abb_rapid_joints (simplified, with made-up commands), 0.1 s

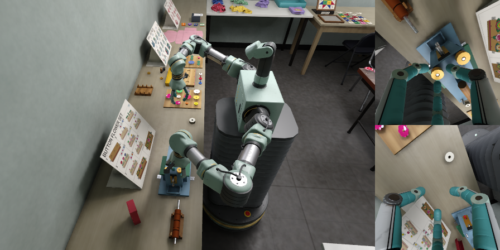R joints 107 32 -92 110 -112 113 101, 443 -125 236, 1 -2 -100, -50 87 -2, 57, tips 0 -37 147, 31 18 147, -32 19 147. L joints 115 71 -113 124 -111 96 19, 390 330 165, 6 -10 -99, 100 -7 7, 40, tips 0 28 147, 24 -14 147, -24 -14 146. Torso joints 339. Base. Camera 311 928 1056, 5 -71 -70, -100 -7 0
T_ROB_R: MoveAbsJ [107.4,32.3,-92.5,110.4,-111.7,112.8,100.9], v10, fine, tool0;
T_ROB_R: g_MoveTo 57.4;
T_ROB_R: Set_thumb [0.0,-36.6,146.9];
T_ROB_R: Set_index [31.5,18.3,147.0];
T_ROB_R: Set_middle [-32.0,18.7,146.7];
T_ROB_L: MoveAbsJ [115.1,70.9,-112.6,124.5,-110.7,95.5,18.6], v10, fine, tool0;
T_ROB_L: g_MoveTo 40.2;
T_ROB_L: Set_thumb [0.0,28.2,146.6];
T_ROB_L: Set_index [24.3,-14.4,146.7];
T_ROB_L: Set_middle [-24.1,-14.0,146.4];
Set_torso [339.0];
Set_base [0.0,0.0,0.0];

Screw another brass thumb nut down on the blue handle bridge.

T_ROB_R: g_MoveTo 57.8;
T_ROB_R: Set_index [31.6,18.4,146.9];
T_ROB_R: Set_middle [-31.8,18.8,146.8];
T_ROB_L: MoveAbsJ [114.7,70.1,-113.0,124.3,-111.4,95.9,19.1], v40, fine, tool0;
T_ROB_L: g_MoveTo 39.7;
T_ROB_L: Set_thumb [0.0,27.6,146.2];
T_ROB_L: Set_index [24.8,-14.7,146.5];
T_ROB_L: Set_middle [-24.0,-14.1,146.6];
Set_base [-0.3,0.1,0.0];
